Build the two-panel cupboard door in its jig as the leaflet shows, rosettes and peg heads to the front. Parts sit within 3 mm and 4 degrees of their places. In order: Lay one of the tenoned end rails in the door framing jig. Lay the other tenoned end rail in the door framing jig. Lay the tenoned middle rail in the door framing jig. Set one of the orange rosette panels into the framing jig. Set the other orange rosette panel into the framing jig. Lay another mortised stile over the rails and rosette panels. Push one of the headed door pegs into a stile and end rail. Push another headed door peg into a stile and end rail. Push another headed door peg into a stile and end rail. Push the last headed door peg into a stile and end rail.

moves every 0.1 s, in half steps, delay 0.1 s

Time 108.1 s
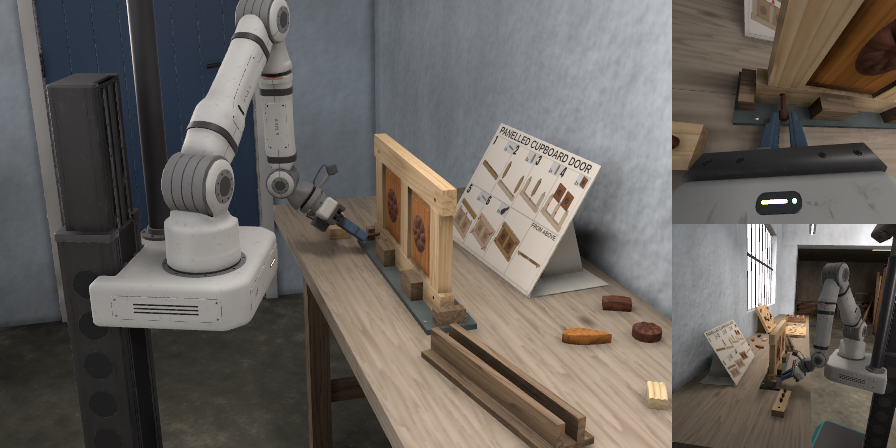C519 R513675726580560496521466408013e460548715

R512498503
R512500503501500498500
hold
hold
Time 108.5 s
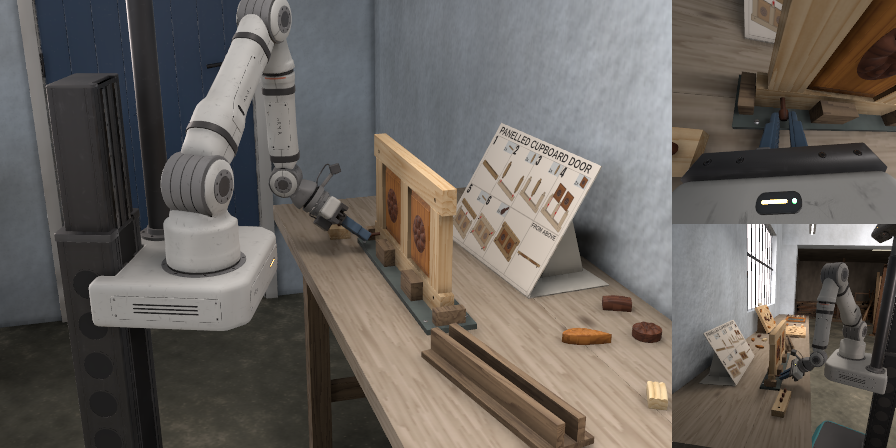C519 R514675727579561496521467408013e461548715

hold
R515500502
R523500504
R531500507
R535500507
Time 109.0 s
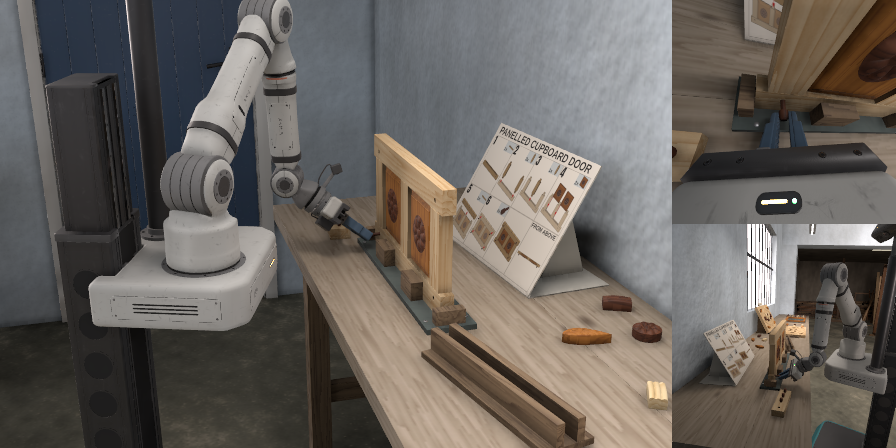C519 R515675727579561496521467408013e462548715

R533500508
R527500505
R519500504
R519500504
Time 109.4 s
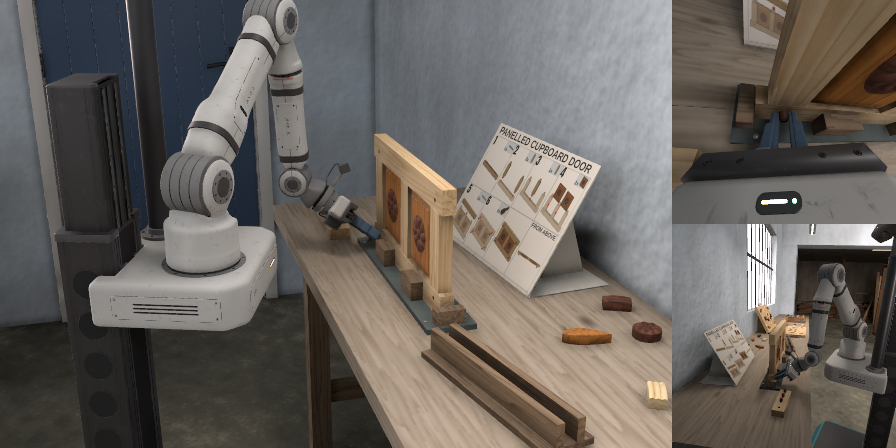C519 R519675728579561496521466408013e465549714

hold
hold
R511500502
R504500500501500498517
R503500499
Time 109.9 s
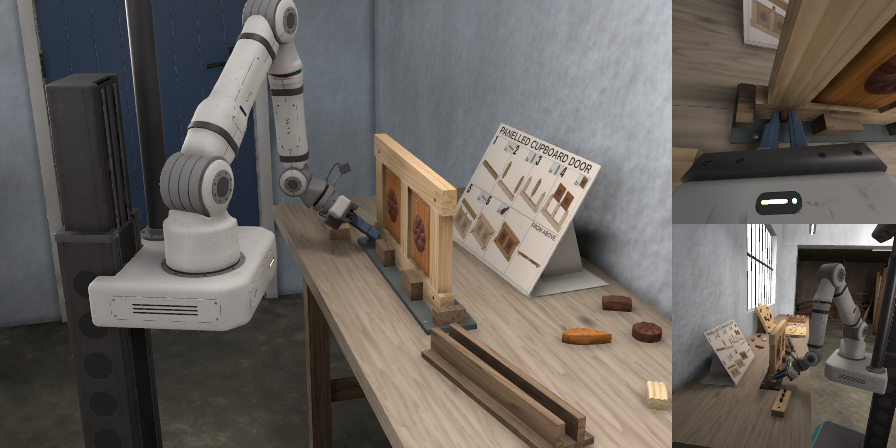C519 R519675728579561496521466408013e465548714

hold
hold
hold
hold
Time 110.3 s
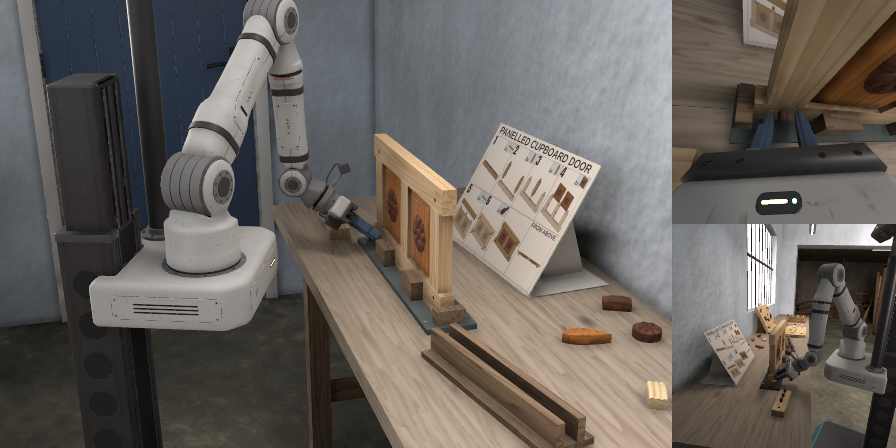C519 R519675728579561496521467408030e464548714

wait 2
R483496497
R462492494
R439490494502496504500
R428492497506494510500
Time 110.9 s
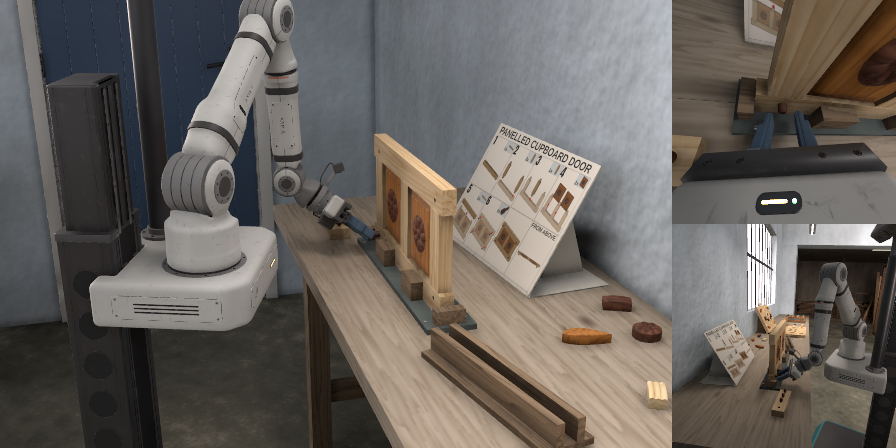C519 R514674727579561497521467408030e462548714

R427496501511492520500
R430498508514492527500
R439500513516494532500
R445502519515494534500
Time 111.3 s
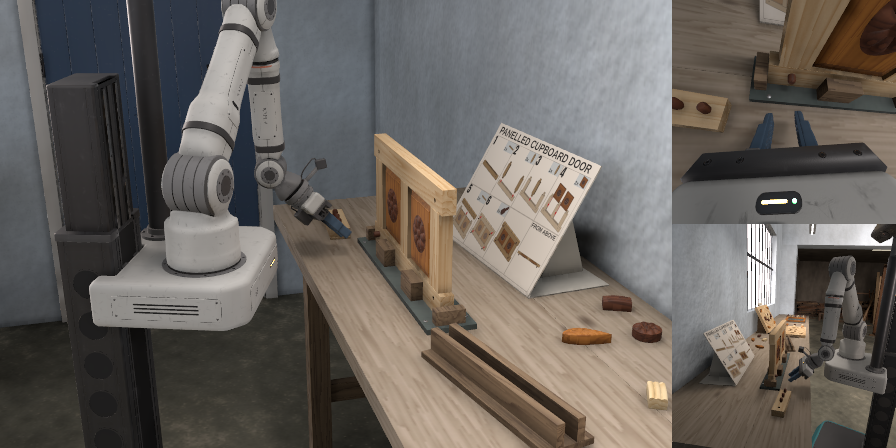C519 R499673728569572506531478407030e454541710

R450500522516496535500
R453500521516498535500
R456500520516500535500
R459500522514500536500
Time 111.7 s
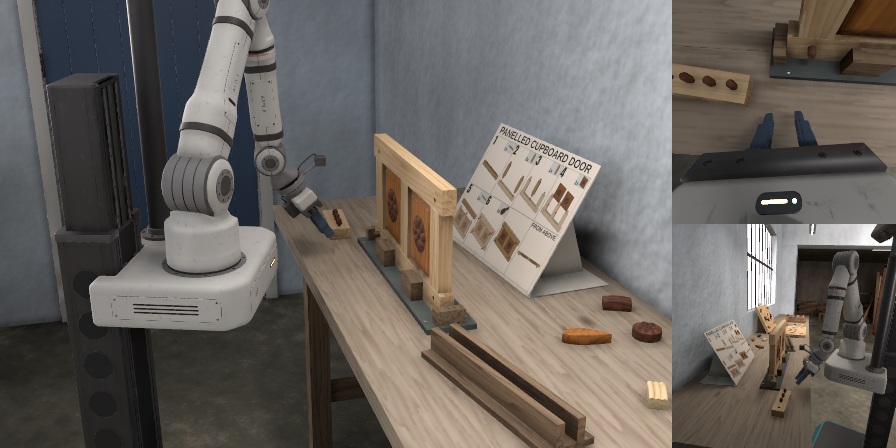C519 R489673732550585517536497407030e451534701

R460498525511500537500
R461496526511500537500
R466496526508500537500
R469494528505500538500
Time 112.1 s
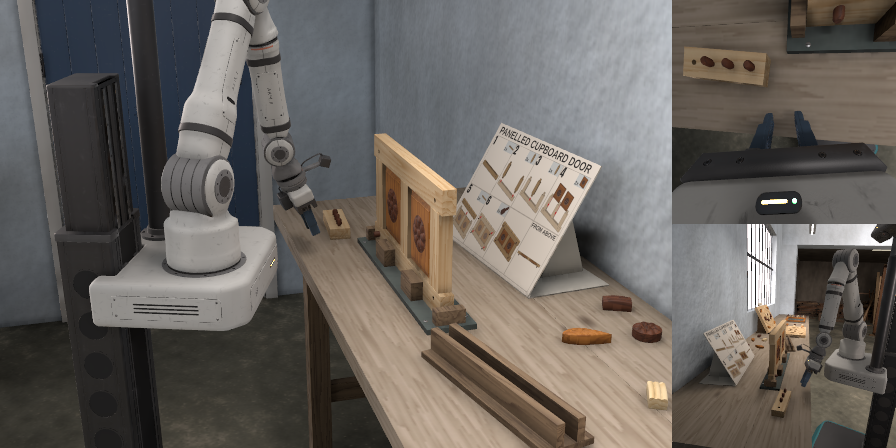C519 R481673737527593524534514407030e452531696

R473494530505502538500
R473494530503502539500
R477492531499500537500
R482492531497498537500
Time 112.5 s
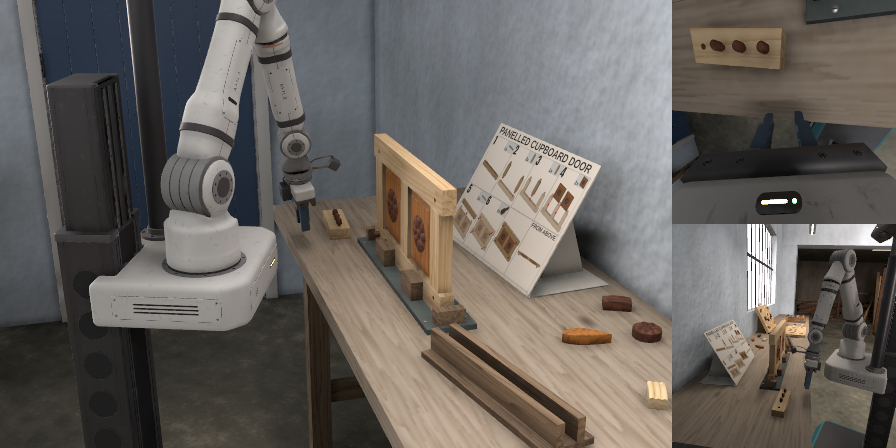C519 R475672743501597526528524407030e455531694

R486492531496498539500
R492492533494496538500
R498490536490494536500
R502490536489494535500
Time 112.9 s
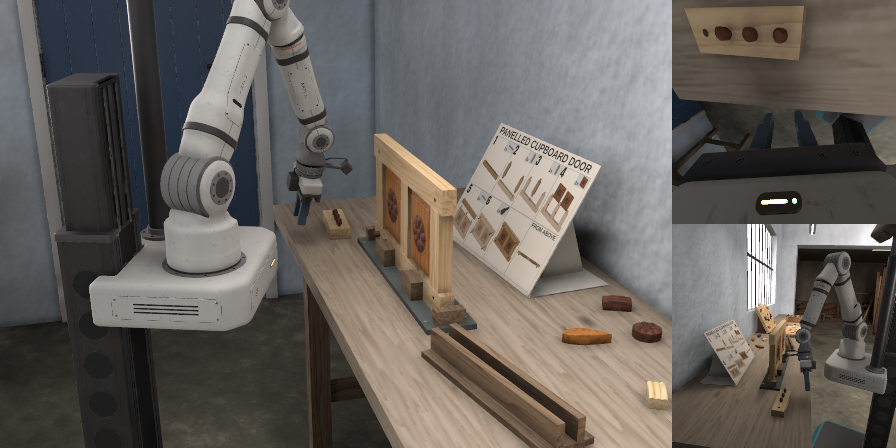C519 R473670749478595522524527407030e461534696

R507490539485492533500
R513490538483490532500
R521488540480488530500
R530488541478488526500
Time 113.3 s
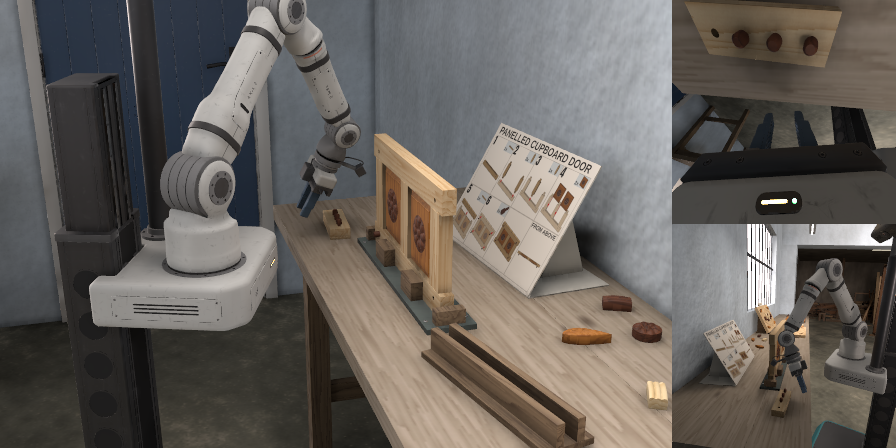C519 R475668757453588509524522405030e469542704

R538490541476488521500
R544490540475486518500
R551490539477488512500
R556492540480490507500
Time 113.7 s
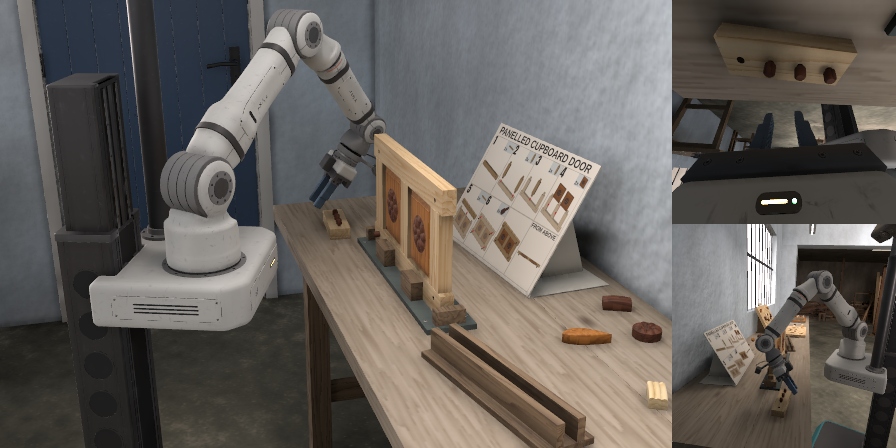C519 R483665765441580489530509405030e477556714

R552494533485494503500
R544496524490496501500
R525496512
R509498505
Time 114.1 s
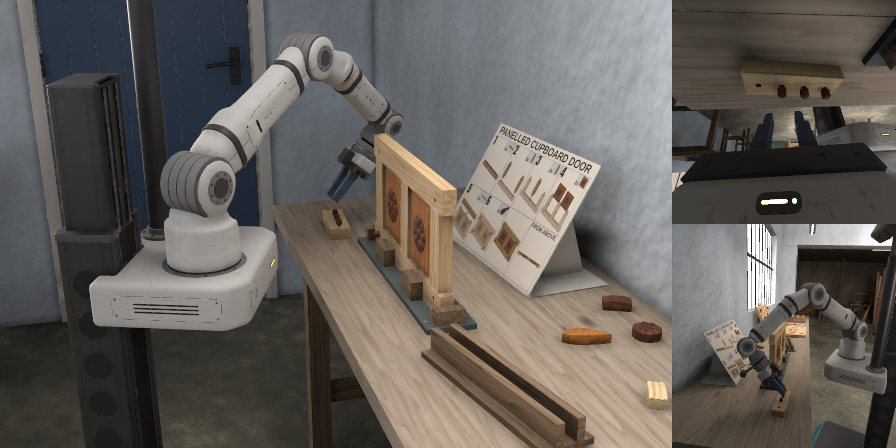C519 R493664772440577478534500406030e482569720

R500500500500500500500
hold
hold
hold
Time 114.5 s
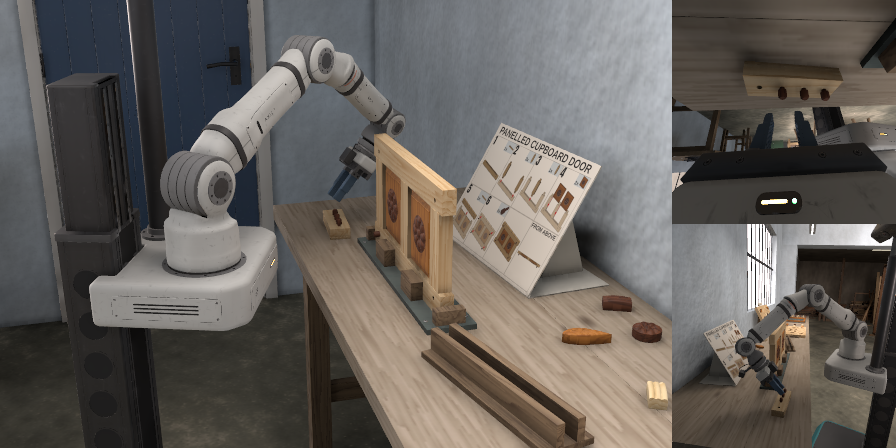C519 R494664772440577478534500406030e483570721

R498510499
R497524498
R497536498499500502500
R498536499
R500532500
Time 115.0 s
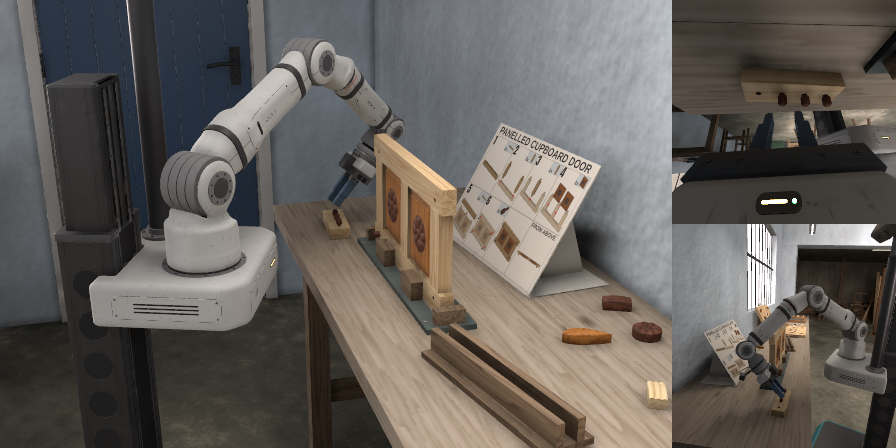C519 R493668771440577478534500406030e483572722

R500524500
R498512499
R498504499
hold
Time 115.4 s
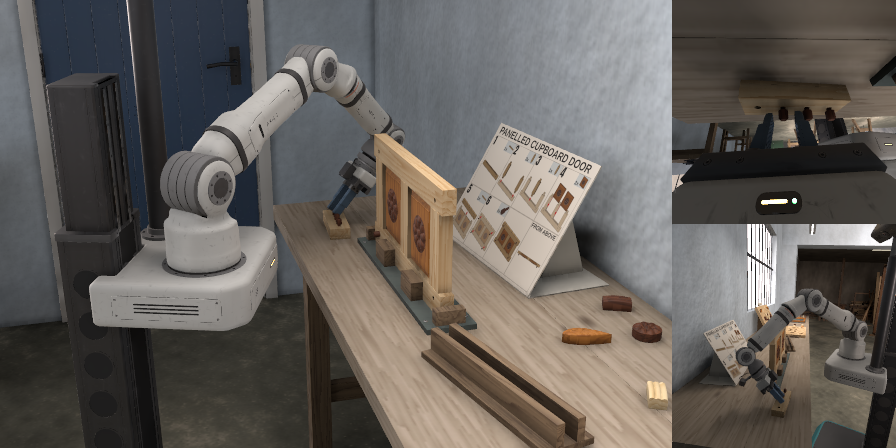C519 R493674771440577478534500406030e484576723

R500500500500500500470
hold
hold
hold
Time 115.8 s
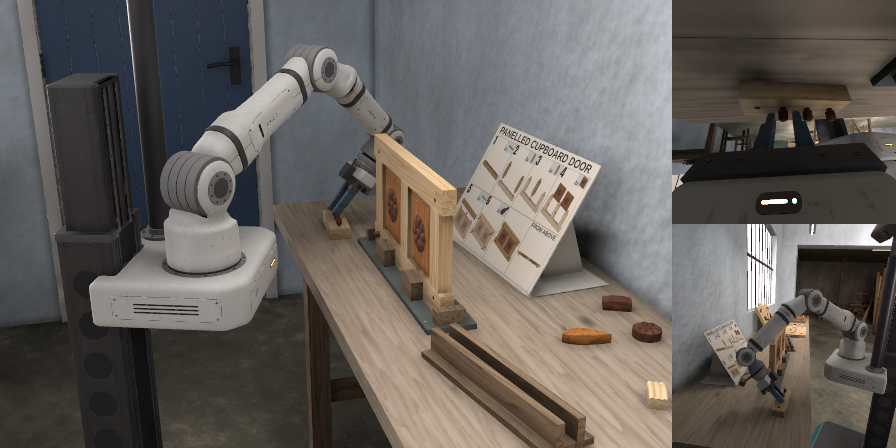C519 R493674771440577478534500406019e484576723

hold
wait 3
R500482500
R500462500
R502438501
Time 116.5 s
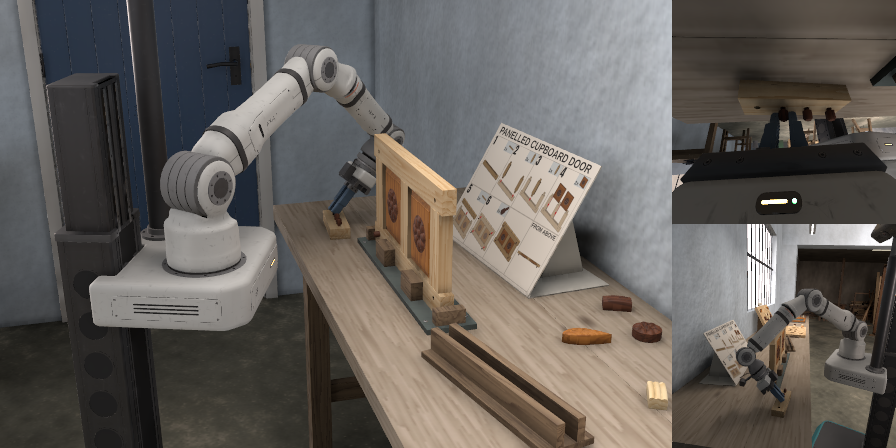C519 R493673771440577478534500406013e484575723

R502420501
R501402503
R500392500502500501500
R500386496503500502500
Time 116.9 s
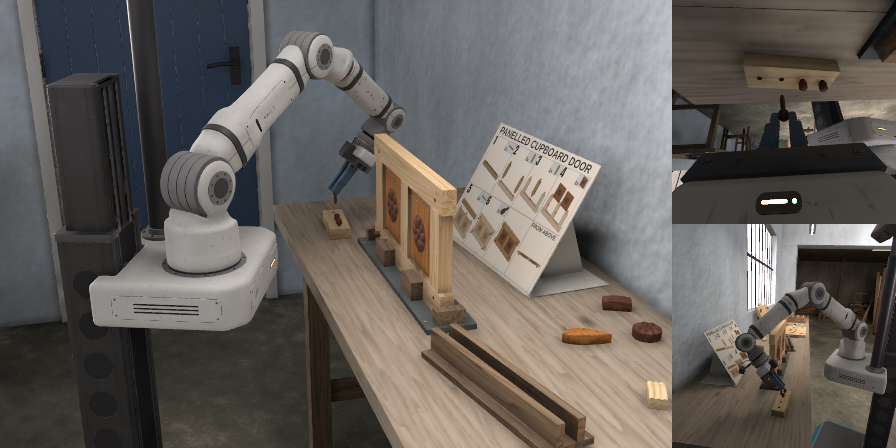C519 R493657772440577478534500406013e482567719

R504386489505500503500
R504390477510500506500
R507396465518500508500
R508408447526500511500
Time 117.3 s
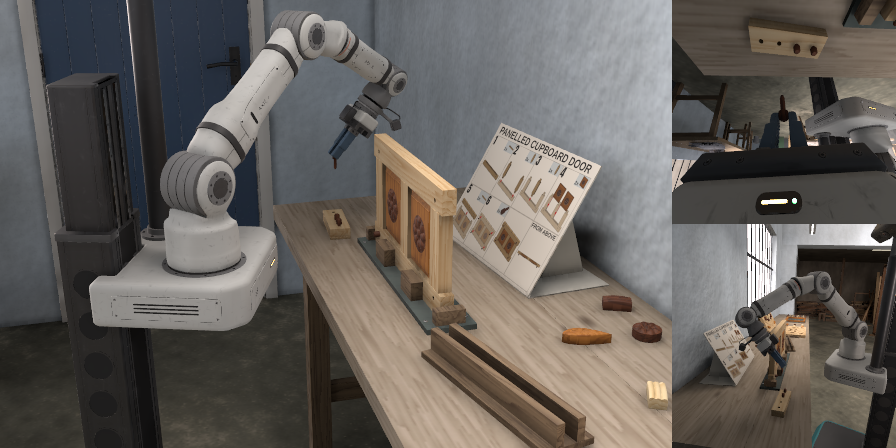C519 R494637770439577481534503406013e478555711

R511420434531500511500
R512436428535502511500
R513448426536504510500
R514458425537506508500
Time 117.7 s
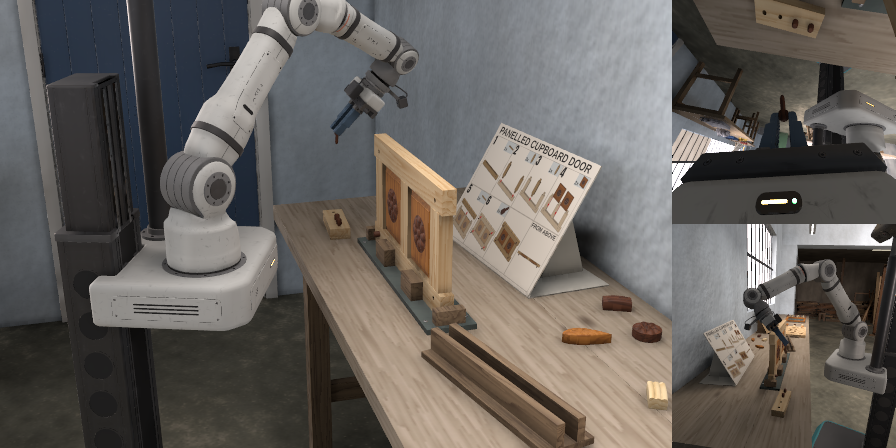C519 R496619759433574495533524409013e476541696

R514464425536508505500
R513470426537510501500
R515474427538512499500
R515478427537514496500
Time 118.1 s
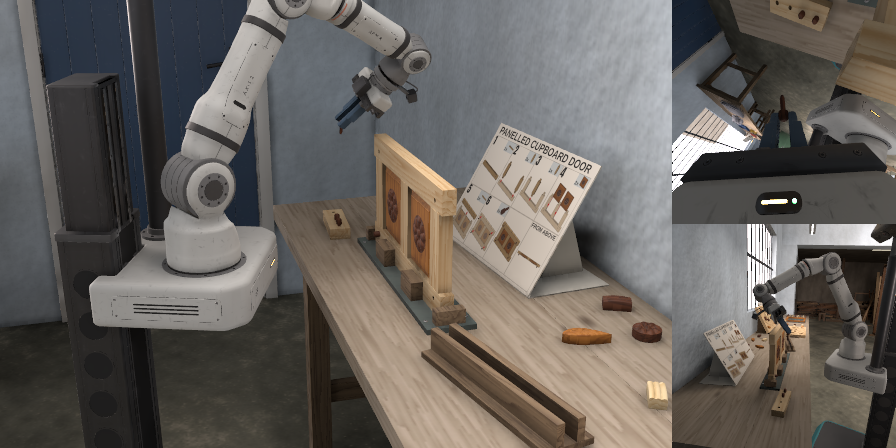C519 R498610743430569519526549417013e472531679

R518482427534516494500
R517486429533518491500
R515488430532520489500
R517492431529520487500
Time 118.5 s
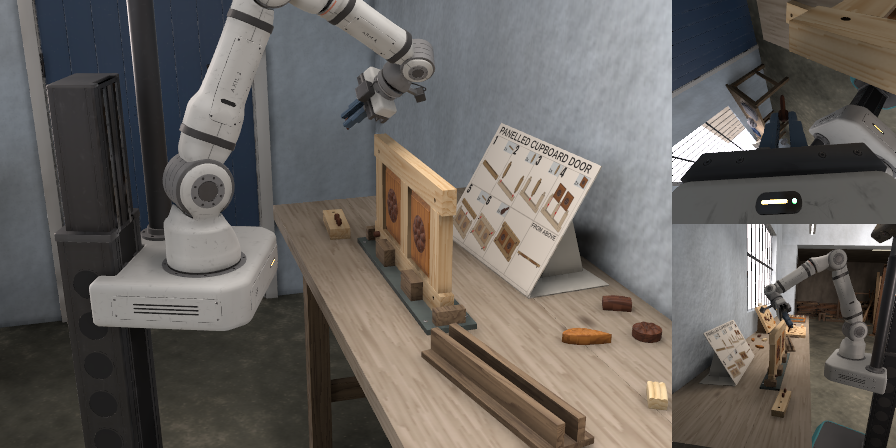C519 R502606727437562546519570432013e466525665

R518496430527522486500
R520500431526524483500
R520502431523526481500
R520506431521526480500
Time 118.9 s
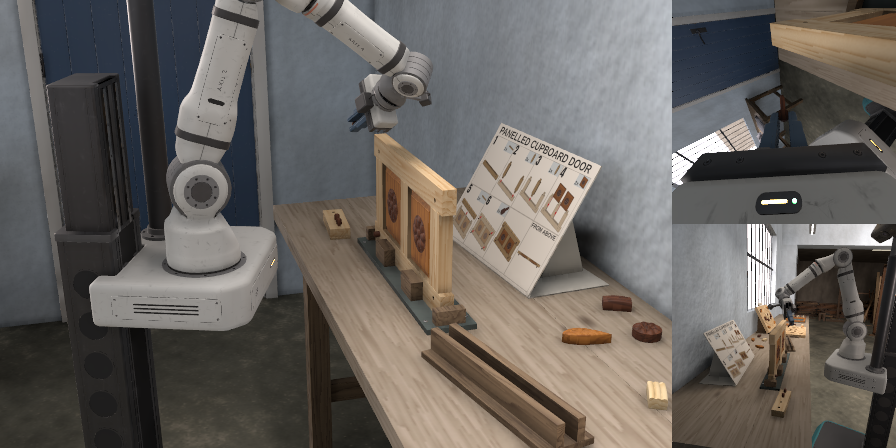C519 R505605714450557565517581443013e458521655

R520510431518526481500
R523512430517528480500
R523514430513528478500
R521520429511530477500
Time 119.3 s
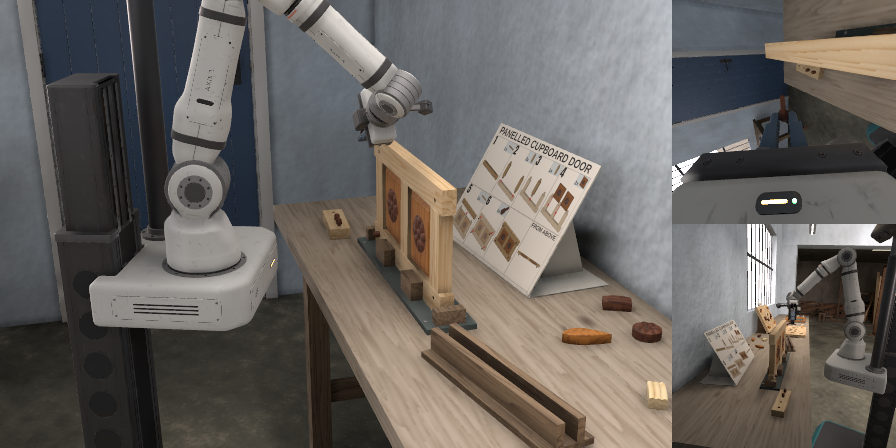C519 R510607698475550583520586454013e453519649

R522524427510530478500
R523528425508532479500
R523530421503532479500
R524534419502534478500
